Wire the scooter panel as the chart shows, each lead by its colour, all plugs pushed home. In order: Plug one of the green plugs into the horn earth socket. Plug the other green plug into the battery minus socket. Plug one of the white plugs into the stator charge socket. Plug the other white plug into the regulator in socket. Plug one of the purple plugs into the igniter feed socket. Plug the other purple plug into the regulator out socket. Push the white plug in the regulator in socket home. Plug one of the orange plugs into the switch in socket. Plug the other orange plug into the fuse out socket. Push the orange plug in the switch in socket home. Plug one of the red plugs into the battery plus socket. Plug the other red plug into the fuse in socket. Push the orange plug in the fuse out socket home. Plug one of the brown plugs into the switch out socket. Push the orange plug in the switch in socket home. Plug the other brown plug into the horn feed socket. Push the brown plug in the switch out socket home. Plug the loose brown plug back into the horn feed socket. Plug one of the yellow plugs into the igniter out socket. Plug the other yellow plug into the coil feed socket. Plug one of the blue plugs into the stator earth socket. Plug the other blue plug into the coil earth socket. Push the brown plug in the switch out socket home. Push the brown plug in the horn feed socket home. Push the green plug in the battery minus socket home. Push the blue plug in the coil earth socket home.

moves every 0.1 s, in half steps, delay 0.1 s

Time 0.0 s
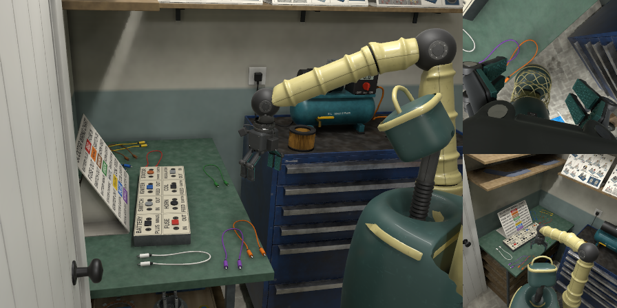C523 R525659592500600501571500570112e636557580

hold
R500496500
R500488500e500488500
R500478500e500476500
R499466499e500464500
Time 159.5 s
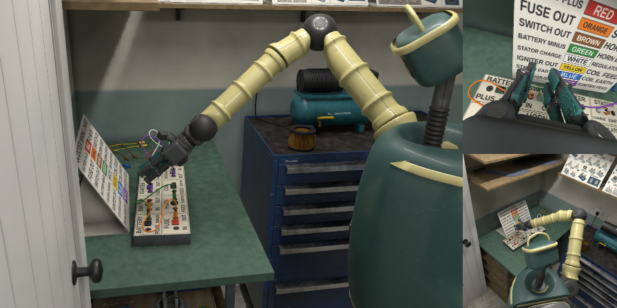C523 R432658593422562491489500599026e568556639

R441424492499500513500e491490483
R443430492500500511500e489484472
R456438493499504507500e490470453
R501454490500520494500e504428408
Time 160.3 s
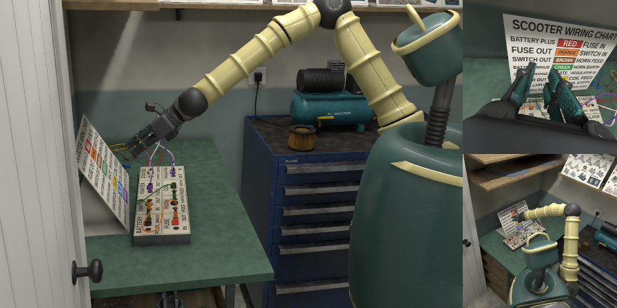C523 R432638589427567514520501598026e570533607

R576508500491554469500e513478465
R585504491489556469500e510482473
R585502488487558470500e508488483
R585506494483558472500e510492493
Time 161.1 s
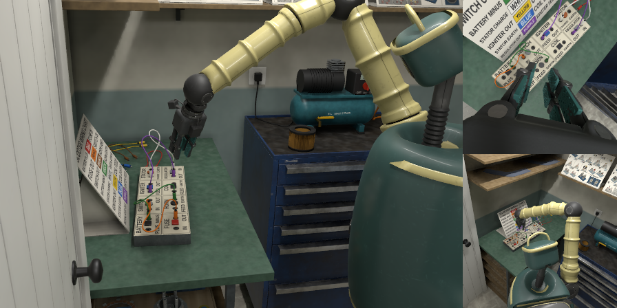C523 R467639587480593532586501551026e577527602

R590506497472558486500e535494532
R593506497470558487500e545492539
R595506493469558492500e552494544
R588510494472554494500e558494544
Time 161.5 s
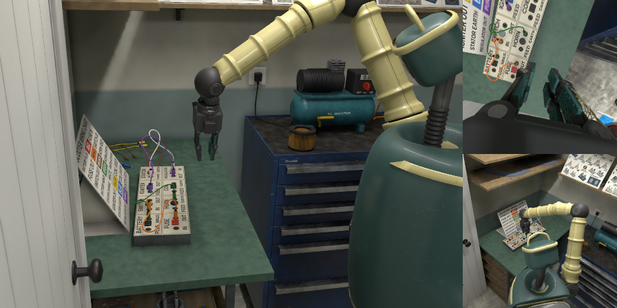C523 R486640586497599516599502511026e587525610

R579516494473548496500e557496542
R559520494479536499500e540500534
R534520497487524499500
R516516499493512499500
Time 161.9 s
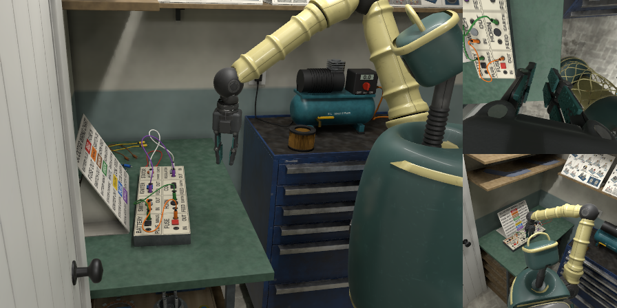C523 R498644586499600501599501483026e596524616

R504508499
hold
hold
hold
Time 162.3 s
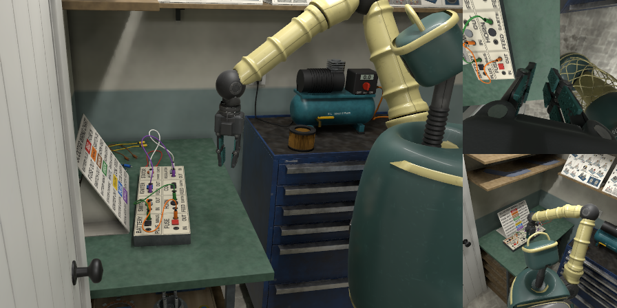C523 R499645586500600500598500482026e596524617

B500500502
B500500505
B500500510
B500500516
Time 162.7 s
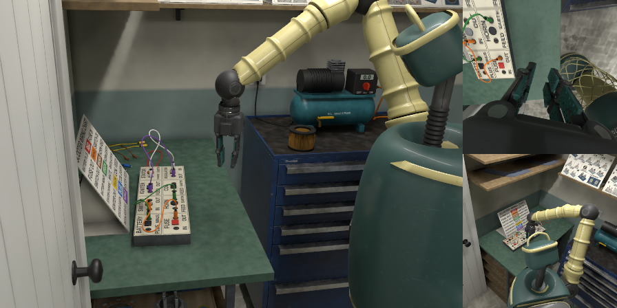C523 R498645584500600500599500483026e594524616

B500500521
B500500526
R500500497 B500500531
B500500536
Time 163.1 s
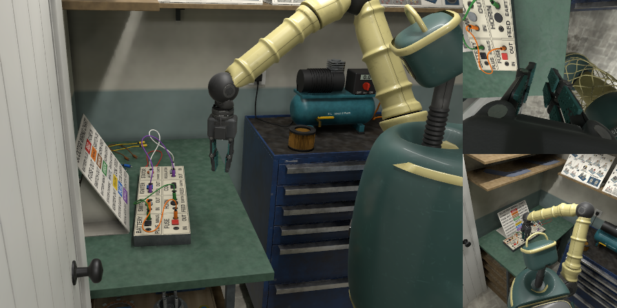C523 R492645573500600500600500491026e586524613

B500500540
R499500499 B500500545
B500500549
B500500553
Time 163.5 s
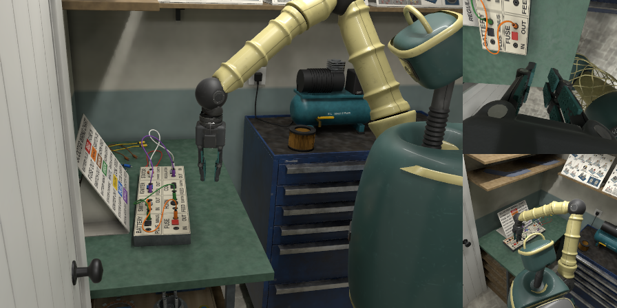C523 R484645555500600500600500504026e572524606

B500500557
B500500562
R500500497 B500500566
B500500569
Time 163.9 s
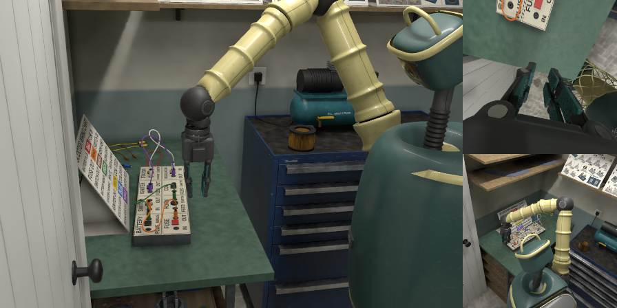C523 R477645527500600500598500522026e554524594

B500500571
B500500574
B500500577
B500500580
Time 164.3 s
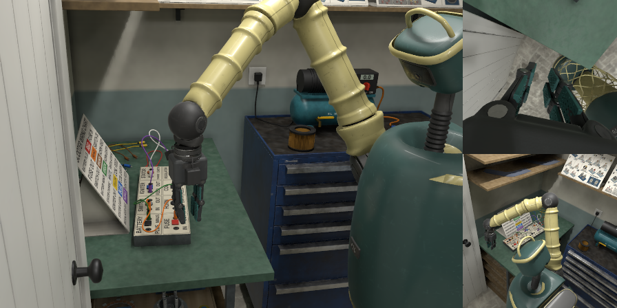C523 R476645494500600500590500543026e537524576

B500500582
R501498499 B500500583
R501498499 B500500584
B500500587
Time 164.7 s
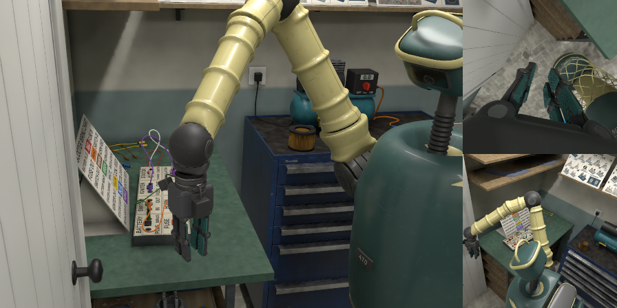C523 R484645456500600500577500564026e522524551

B500500587
B500500587
B500500587
B500500587
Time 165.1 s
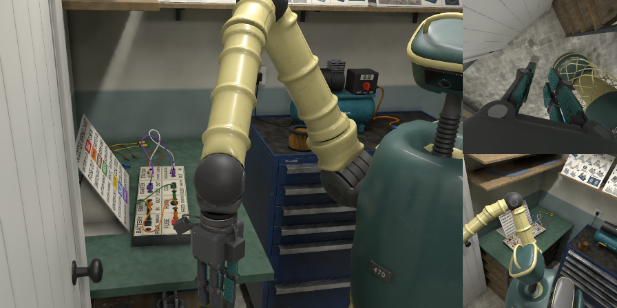C523 R501645420500600500558500582026e514524521

B499500587
B500500586
B500500585
B500500584
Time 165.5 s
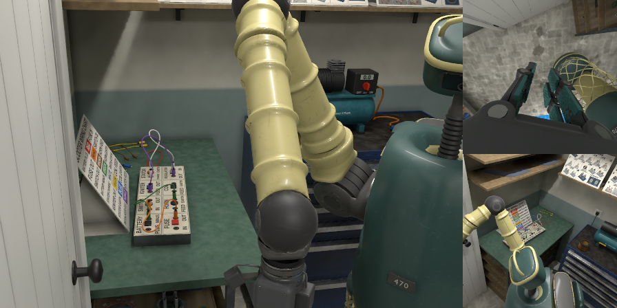C523 R527645390500600500535500594026e513524492

B500500583
B500500581
B500500578
B500500575
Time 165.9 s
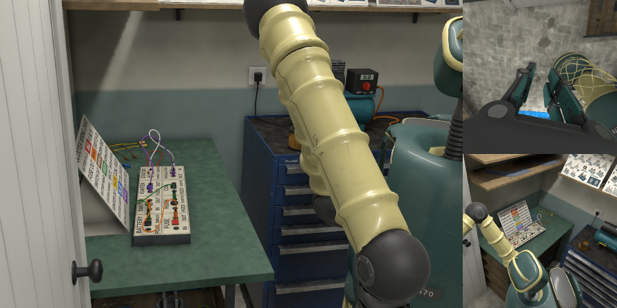C523 R558645369500600500511500599026e520524464

B500500573
B500500570
B500500567
B500501563
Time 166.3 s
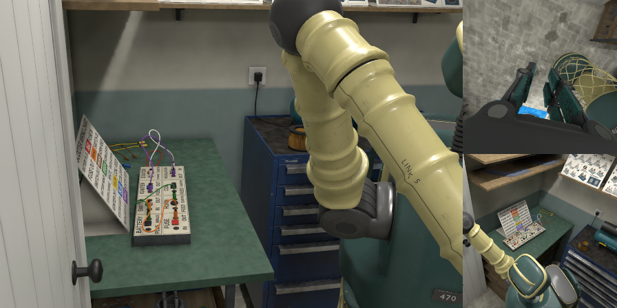C523 R588645358500600500490500599026e531524442

R499500501 B500501560
B500501556
B500501552
B500501547
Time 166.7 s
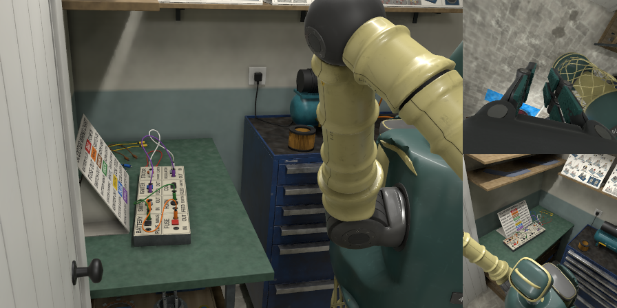C523 R614645353500600500473500596026e543524427

B500501543
B500501538
B500501533
B500501528
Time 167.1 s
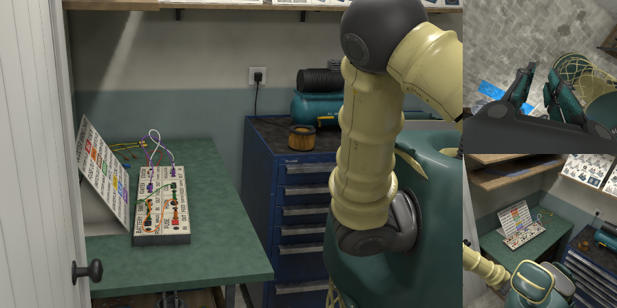C523 R632645352500600500462500593026e553524417

B500501523
R497500500 B499501519
B499501513
B500501508
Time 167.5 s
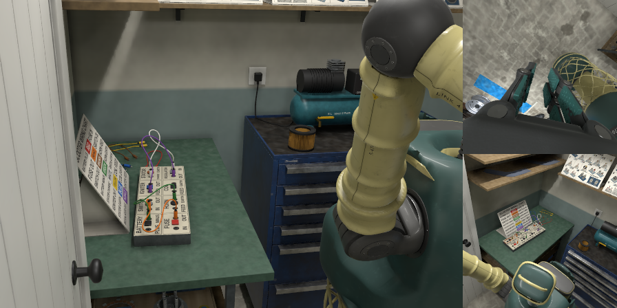C523 R640645353500600500457500590026e558524413

B499501503
R500500500 B493501501
B483501500
B472500503
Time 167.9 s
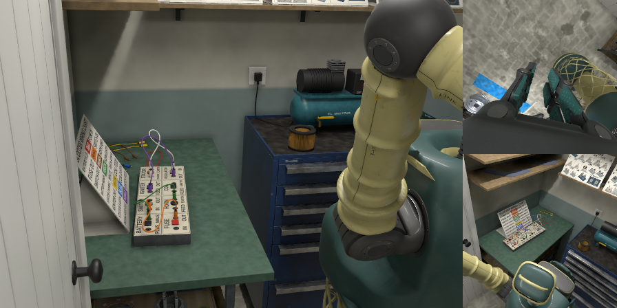C523 R639646355500600500457500590026e557524417

B461500507
R503498503 B452500506
B444500506
B439499507
